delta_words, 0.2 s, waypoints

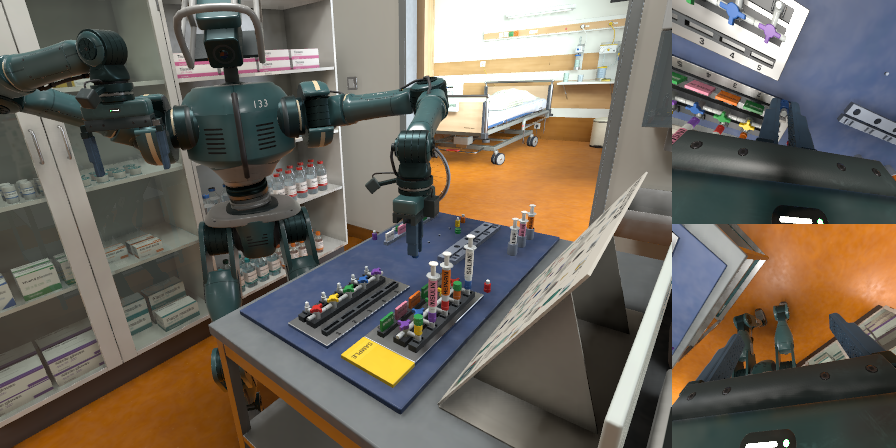R -405 154 755, 0 100 0, -97 0 -23, 110. L 138 360 740, 1 100 1, 53 -1 85, 12. Base. Camera 465, -3 37 93, 100 7 0

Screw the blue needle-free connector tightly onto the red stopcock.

R right 0 L left 113 down 1 near 50 ccw 39 close 3 B501500500
